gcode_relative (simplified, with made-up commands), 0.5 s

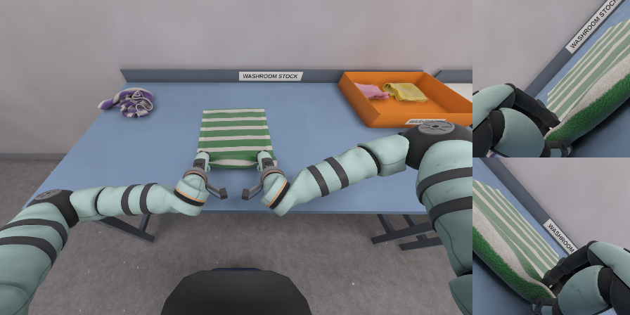R 510 -82 823, 47 2 -88, 88 3 47, 9, tips 13 29 105, 18 50 106, 4 50 105. L 508 101 822, 48 1 -88, -88 -3 -48, 9, tips 13 -28 105, 18 -50 106, 3 -50 106. Base. Head 0 40. Camera 191 0 1278, 60 0 -80, 0 -100 0

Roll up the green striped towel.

T1 G91 G1 X4.6 Y0.1 Z3.8 A0.0 B7.3 C0.0 S4.8
T2 G91 G1 X4.7 Y-0.4 Z4.0 A-0.5 B6.8 C0.0 S0.0
